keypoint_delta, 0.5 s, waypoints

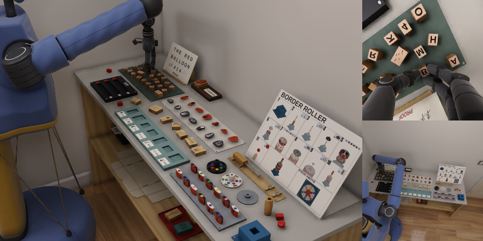R -174 1033 2271, 0 100 0, 10 0 100, 9, tips 0 -16 176, 15 19 178, -15 12 176. Base. Camera 1065, 0 52 85, 100 0 0

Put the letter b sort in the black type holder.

R498467496501500509499500490t500505498i500491497m500500500 B500500500
